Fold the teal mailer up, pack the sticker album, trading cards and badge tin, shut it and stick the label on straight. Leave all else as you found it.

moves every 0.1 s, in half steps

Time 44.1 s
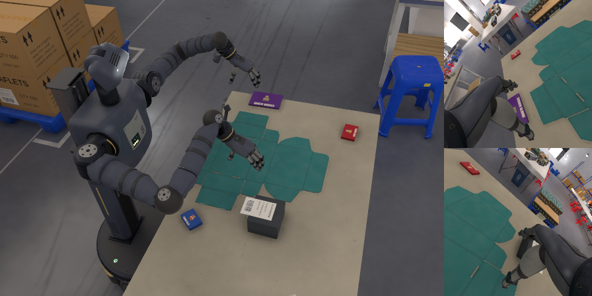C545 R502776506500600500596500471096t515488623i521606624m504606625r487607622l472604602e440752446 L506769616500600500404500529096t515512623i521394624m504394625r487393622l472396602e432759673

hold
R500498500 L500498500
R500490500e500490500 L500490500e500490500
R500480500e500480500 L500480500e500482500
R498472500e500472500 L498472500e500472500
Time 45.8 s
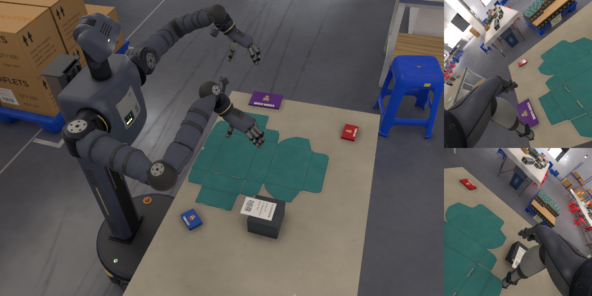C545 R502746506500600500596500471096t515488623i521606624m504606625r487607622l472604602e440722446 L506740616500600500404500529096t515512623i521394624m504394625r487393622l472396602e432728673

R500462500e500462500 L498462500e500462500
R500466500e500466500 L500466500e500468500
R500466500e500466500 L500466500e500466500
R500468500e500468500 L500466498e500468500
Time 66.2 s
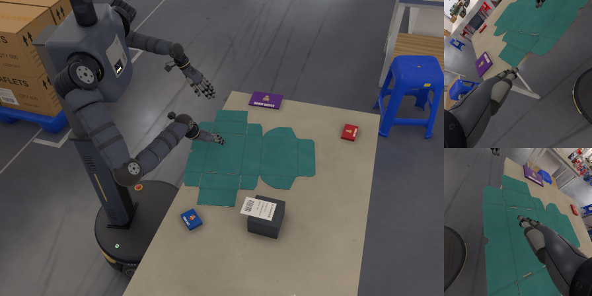C545 R457802547487598488573517566030t556604574i527645596m504653602r482645597l460623585e407741467 L444802648485599508413483546030t555396575i527357597m505346602r482355597l460380588e357737684

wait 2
Lt501500500
Lt514512507i497506507m499512511r500504504
Lt523538524i493517516m499555524r501528519l501510508
Lt509568541i490526521m500596503r505579515l508549515
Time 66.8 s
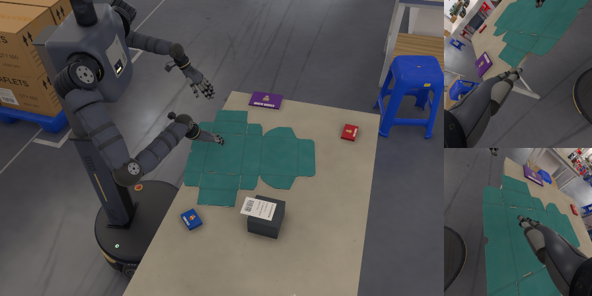C545 R457802547487598488573517566030t556604574i527645596m504653602r482645597l460623585e406741467 L444802648485599508413483546029t568407582i524362604m504363616r482363604l461382591e357737684

Lt471589544i491526517m502591466r507597477l516576492
Lt441583528i495523512m502555450r506572450l516567464
Lt451548511r503528454l517530456
Lt475526498l507504476
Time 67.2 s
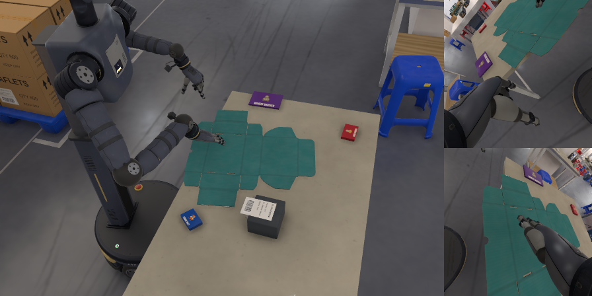C545 R457802547487598488573517566030t556604574i527645596m504653602r482645597l460623585e406741467 L444802648485599508413483546062t527502626i515395624m506456578r489460572l478460569e357737684

Lt488510497m500501496l499501492
Ri500499501 Lr500500498l500500498
Rt514488507i497493508m500489510r500496504 Ll501500498
Rt523461524i493481517m499444524r501471519l501489509
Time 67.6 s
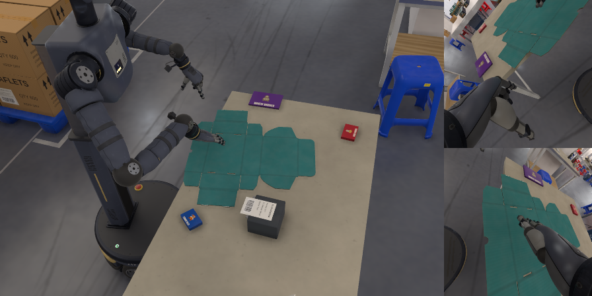C545 R457802547487598488573517566029t558602575i526642600m504651604r482644598l460623585e406741467 L444802648485599508413483546071t515512623i515396624m506457574r490460567l478461561e357737684

Rt509431541i490471521m500403502r505420515l507453519
Rt471412544i491470519m502407468r507402477l516423497
Rt441418527i495479511m503446450r506428449l517431469
Rt448449510l519465460
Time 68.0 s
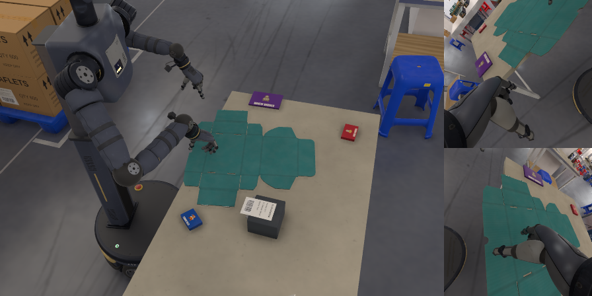C545 R457802547487598488573517566049t547514625i515609622m506546588r489543587l471544587e406741467 L444802648485599508413483546071t515512623i515396624m506457574r490460566l479461560e357737684

Rt471474498r501497480l509494476
Rt489491497l501500490
Rr500500499l500500496
Rl500500498
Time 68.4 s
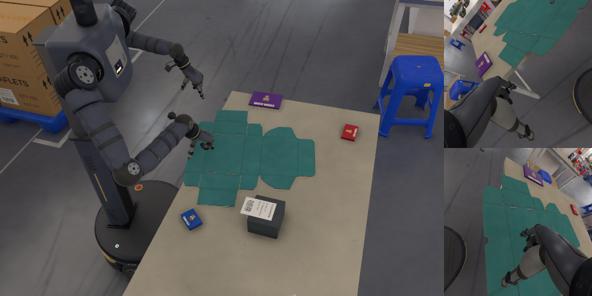C545 R457802547487598488573517566071t516489623i515606624m506543575r490540567l479539562e406741467 L444802648485599508413483546071t515512623i515396624m506457574r490460566l479461560e357737684

Rt499499500l500500498
hold
hold
hold
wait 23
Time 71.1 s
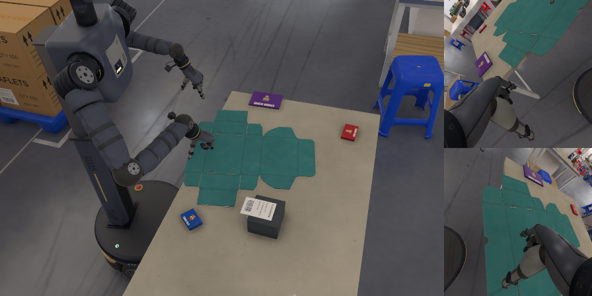C545 R457802547487598488573517566072t515488623i515606624m506543575r490540567l478539560e406741467 L444802648485599508413483546071t515512623i515396624m506457574r490460566l479461560e357737684

R491504502504512493500t500506502i500494502 L519500463497514497500t500488501i499507501
R485506505510524484500t500511501i500489501 L536502424493530494500t500484501i499512501
R481508504513528480500t500511501i500488501 L543502409494536492500t500485498i500512500
R483508504513528480500t500511499i500489497 L543502409492536492500t500489493
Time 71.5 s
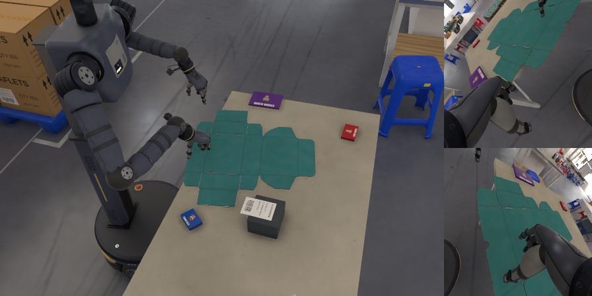C545 R455803548494600494581509558059t515496625i515597626m506543575r490540567l478539560e398745466 L449803638489599507420487558053t515500624i515407627m506457574r490460566l479461560e367741684

R482508506513528480500t500509495i500488489 L543502409491536494500t501488485i501508490
R480508508511526480500t500511489i501486483 L545502412491536494500t501490485i501511482e574538472
R480508506509526479500t501512484i501489486 L545502412489536495500t501490489i501510484e574538466
R482508508509528479500t501510486i501497492 L543502409489536495500t500495495i501507490
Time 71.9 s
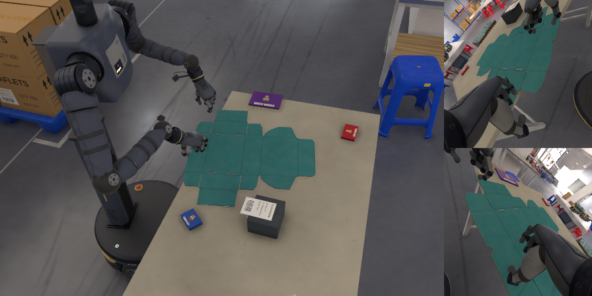C545 R451805550510599503592490538034t516512615i516578610m506543575r490540567l478539560e384751468 L460803616495600503441495580030t516484608i516422610m506457574r490460566l479461560e383749678

R482508508507528477500t500505492i500497498 L543500409489536495500i500503498
R480510508505528477500t500503497 L545500412489536495500t500497499i500501499
R480510508503528478500t500502499i500499500m500500499 L545502412488534497500t500494499i500503499m500500498r500500498l500500498
R482510508503528478500t500506499i500497499m500500498r500501498l500500499 L545502412490534498500t500499500i500502500m501500500r500500499l500500499
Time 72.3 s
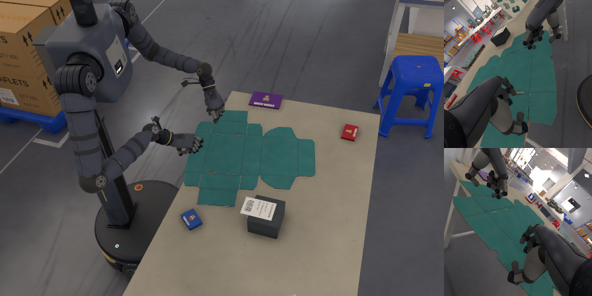C545 R447807552526596504595473517027t516518607i516575608m506543575r490540567l478539560e369758476 L469804596498600496464503593024t516479606i516425607m506457574r490460566l479461560e401755668

R482510508503528476500t500502500i500498500m500500499r500501499l501500500e447518545 L545502412490536498500t500498499i500505499m500500498r500500498l500500498
R484508507503526478500t500503500i501495499m500500498r500501498l501500499 L547502412488536499500t500503501i500499501m500500501r500500501l500500501
R491504504501516486500t500498500i500501500m500500501r500500501l501500500 L547502412487534501500
L545502412489534502500
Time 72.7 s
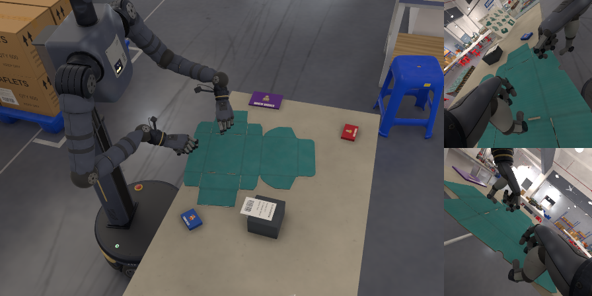C545 R445808553539592501592461500022t516521606i517572607m506544573r490541565l479539559e360761485 L478804579496599489487510599022t516479606i517427607m506457573r490460565l479461559e419756653

R500500500l500500501 L545502410490536500500t500501500
L544502416490534500500
L528500449494520501500
L507500485498506500500
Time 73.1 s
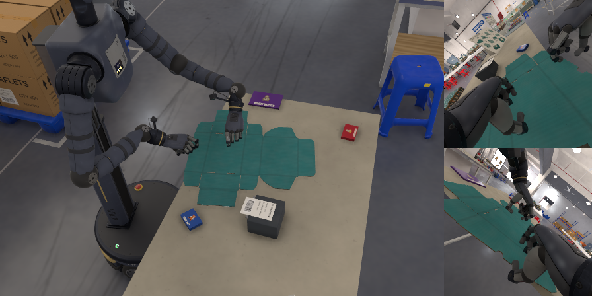C545 R445808553541591500591459500025t516519606i517574607m506543574r490540566l479539560e360761485 L488804560492598484513517598024t516480606i517425608m506457574r490460566l478461560e434752635

hold
L499500504
hold
L500506498
